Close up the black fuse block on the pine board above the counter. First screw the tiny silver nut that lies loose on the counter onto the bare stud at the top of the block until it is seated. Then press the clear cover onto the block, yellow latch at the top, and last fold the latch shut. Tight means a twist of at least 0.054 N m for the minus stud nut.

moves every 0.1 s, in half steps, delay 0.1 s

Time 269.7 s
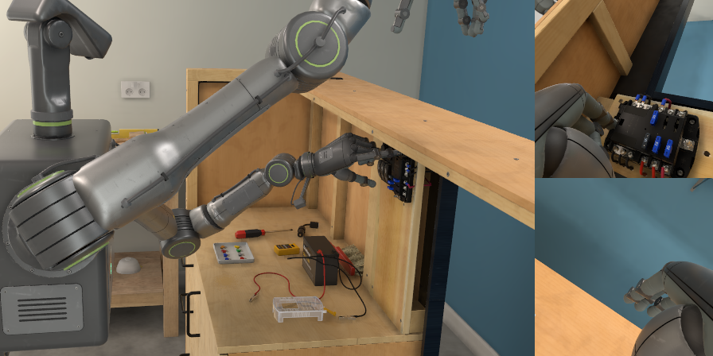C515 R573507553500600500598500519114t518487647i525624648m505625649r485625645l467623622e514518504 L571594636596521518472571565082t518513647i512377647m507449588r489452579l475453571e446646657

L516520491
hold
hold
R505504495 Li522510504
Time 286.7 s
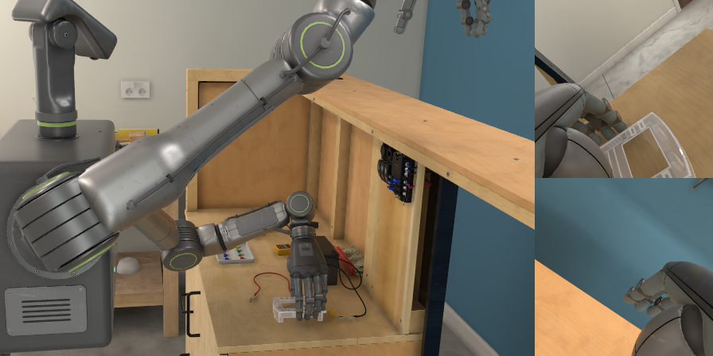C515 R574508553500600500598500519114t518487647i525624648m505625649r485625645l467623622e513518504 L524683635500600500487500599088t518497648i525391649m505390649r485391644l467392629e446652651

Lt499494500i500504500m500505500r500506500l500505500
Li500504500m500505500r500506500l500504500
Lt499500500i500505500m500501500r500501500l500504500
Lt500495500i500502500m500501500r500501500l500499500
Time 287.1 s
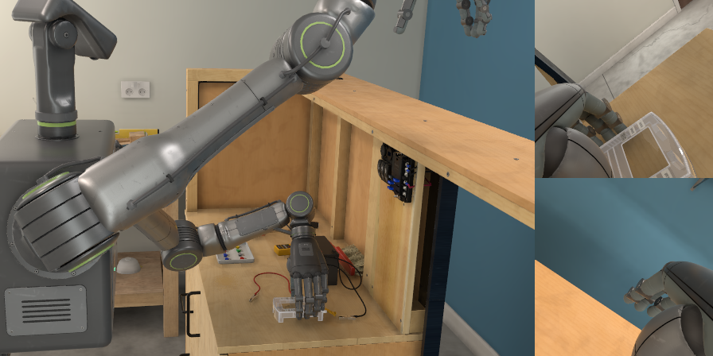C515 R574508553500600500598500519114t518487647i525624648m505625649r485625645l467623622e513518504 L524683635500600500487500599081t518494648i525394649m505395649r485396644l467398630e446652651

Lt501480500i500507501m500504500r500502500
Lt502467497i500513500m500508499r500504500
Lt502463495i500517499m500510499r500505500
Lt501465495i500519499m500511499
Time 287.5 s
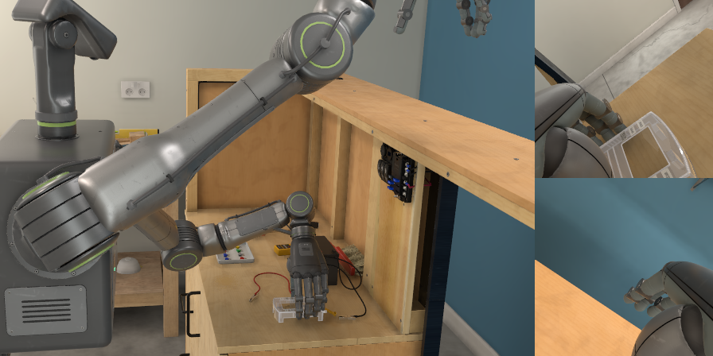C515 R574508553500600500598500519114t518487647i525624648m505625649r485625645l467623622e513518504 L524683635500600500487500599078t519491648i525395650m505395649r485395644l467397630e446652651

Lm500512499r501506500l500501500
hold
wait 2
L497478491
L496456485
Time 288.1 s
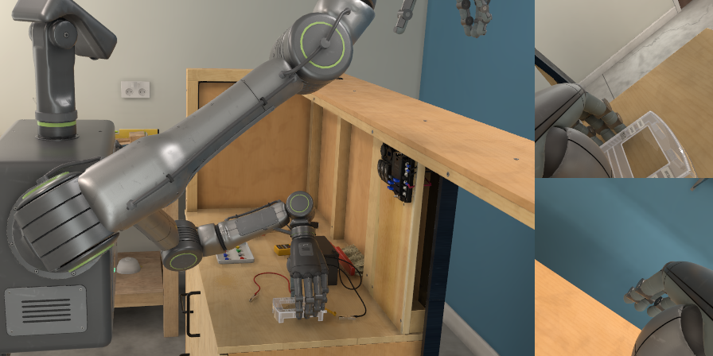C515 R574508553500600500598500519114t518487647i525624648m505625649r485625645l467623622e513518504 L524682634500600500487500599078t519491648i525395649m505395649r485395644l467398630e446652651

L498426475
L499404467
L505384460
L509372457500500498500t499466495
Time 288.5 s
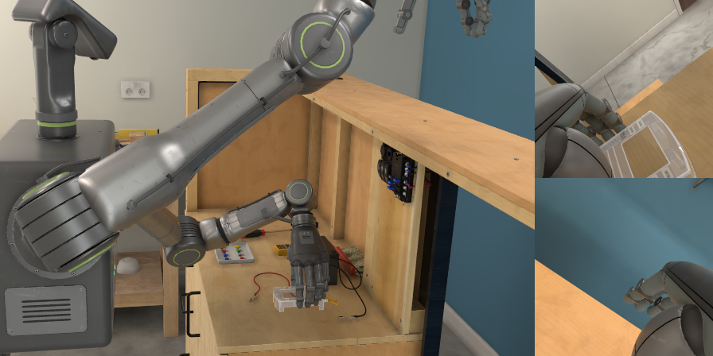C515 R574508553500600500598500519114t518487647i525624648m505625649r485625645l467623622e513518504 L524669630500600501487500599078t519491648i525395649m505395649r485395644l467398630e449648653

L512366455500500488500
L513368460502500476500
L510384467504500464500
L506402475507498457500
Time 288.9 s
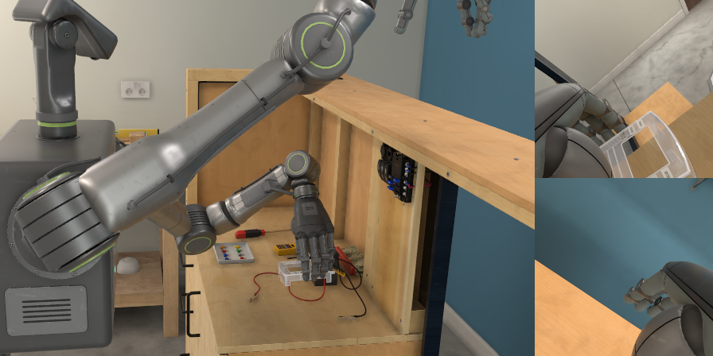C515 R574508553500600500598500519114t518487647i525624648m505625649r485625645l467623622e513518504 L527651625508600501487500599078t519491648i525395649m505395649r485395644l467398630e454643656

L505420483508498453500
L504430487506498450500
L506436489507500448500
L506438489507500448500
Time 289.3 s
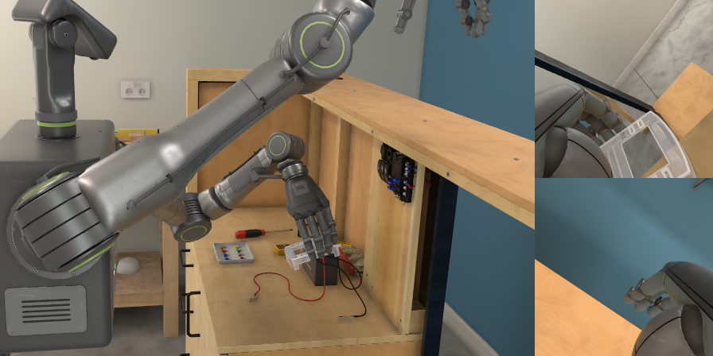C515 R574508553500600500598500519114t518487647i525624648m505625649r485625645l467623622e513518504 L529636622537593506485499599078t519491648i525395649m505395649r485395644l467398630e448636665

L506440489509500449500
L506440487508500451500
L506442489506498450500
L506442489506498450500
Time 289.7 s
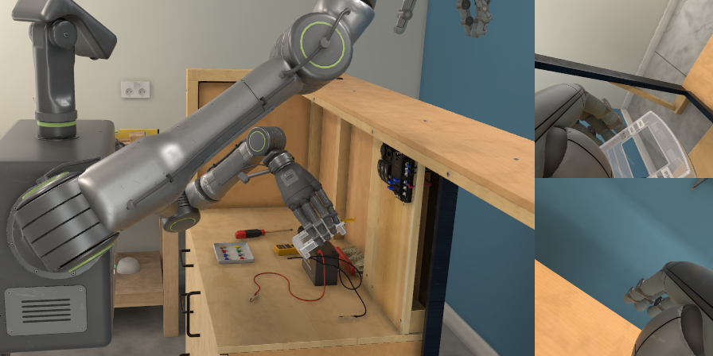C515 R574508553500600500598500519114t518487647i525624648m505625649r485625645l467623622e513518504 L532626621561579511484499599078t519491648i525395649m505395649r485395644l467398630e441632670

L508442489507498448500
L508442489509500449500
L508442489509500449500
L508442489509500449500t498466495m501511499
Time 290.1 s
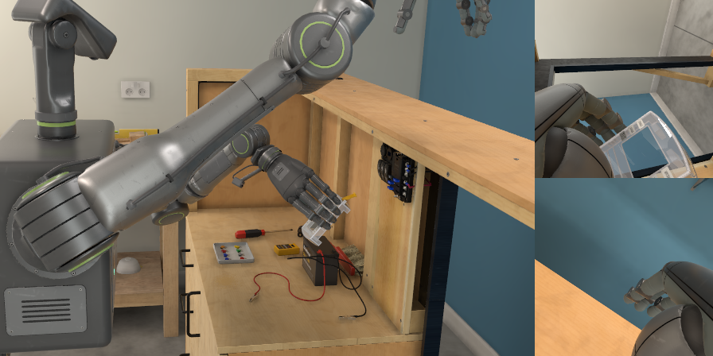C515 R574508553500600500598500519114t518487647i525624648m505625649r485625645l467623622e513518504 L535616620580558514483499599078t519491648i525395649m505395649r485395644l467398630e433630674

L510442490509498449500
L512444488509498449500
L522444492509498449500
L536446494508500451500
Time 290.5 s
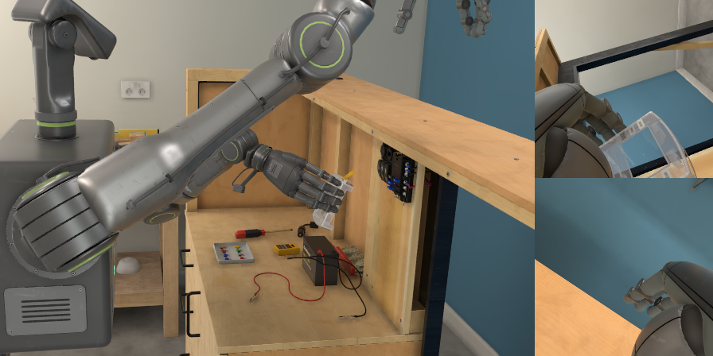C515 R574508553500600500598500519114t518487647i525624648m505625649r485625645l467623622e513518504 L537608619591537517482499598078t518491648i525395649m505395649r485395644l467398630e429630675

L555450499508500455500
L570456504507500461500
L580466509505498470500
L582474510504498478500
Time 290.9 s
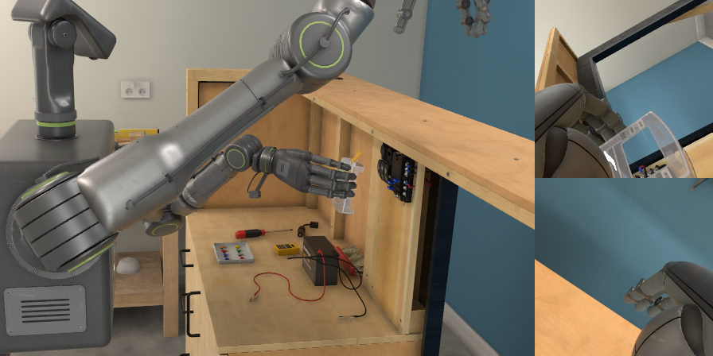C515 R574508553500600500598500519114t518487647i525624648m505625649r485625645l467623622e513518504 L548598619598511518482500598078t518491648i525395649m505395649r485395644l467398630e434639668

L581480512503498484500
L579482511502500486500
L571486510502500490500
L559488508501500492500t500466495r500506500
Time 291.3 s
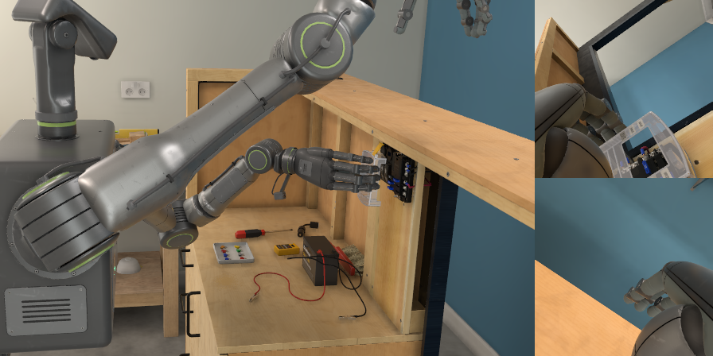C515 R574508553500600500598500519114t518487647i525624648m505625649r485625645l467623622e513518504 L561595622598503519481500598078t518491648i525395649m505395649r485395644l467398630e444642661

L538490504501500494500
L518494501
hold
hold
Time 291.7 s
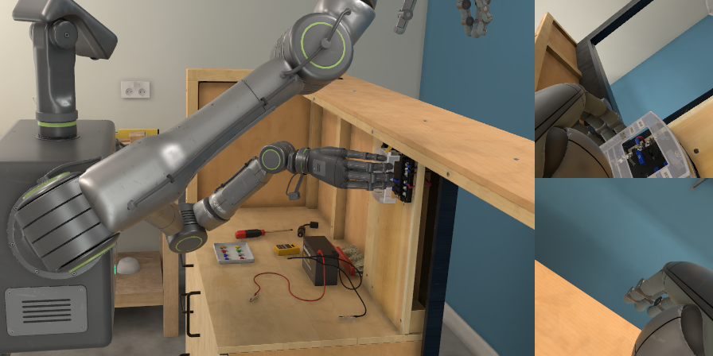C515 R574508553500600500598500519114t518487647i525624648m505625649r485625645l467623622e513518504 L567594623598500518482500598078t518491648i525395649m505395649r485395644l467398630e448643659

hold
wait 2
L502498498
L508498499502500500500t501466495
L512498500
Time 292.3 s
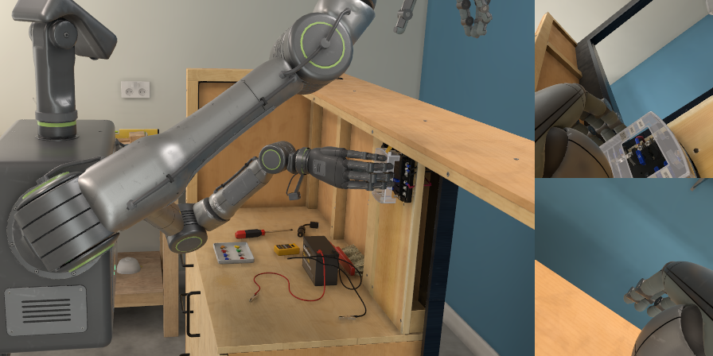C515 R574508553500600500598500519114t518487647i525624648m505625649r485625645l467623622e513518504 L567594623598500519481500598078t518491648i525395649m505395649r485395644l467398630e449643659

L516498501
L516498499
L516496499
L514496500
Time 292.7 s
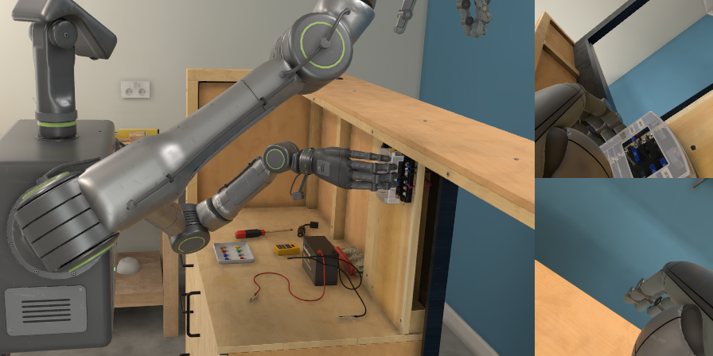C515 R574508553500600500598500519114t518487647i525624648m505625649r485625645l467623622e513518504 L569595623598500519481499598078t518491648i525395649m505395649r485395644l467398630e450643658

L514496500
L512496500
L510496500
L508496499
